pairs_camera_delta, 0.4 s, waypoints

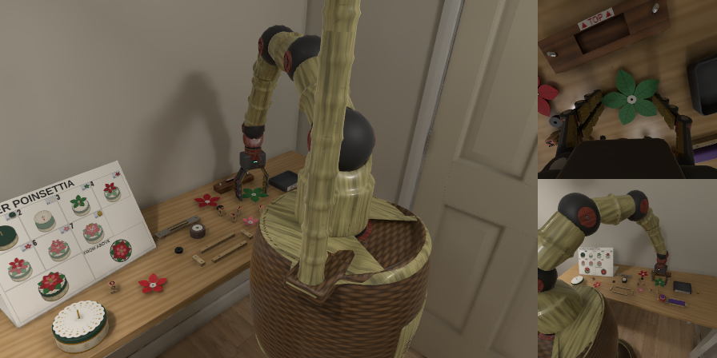R -68 56 1576, -4 88 47, 89 -18 42, 98. Camera 1612, 4 -88 -47

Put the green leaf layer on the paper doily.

position x=+1 y=-25 z=-14 rotation rx=+0.0 ry=+0.0 rz=+0.1 grip=-10
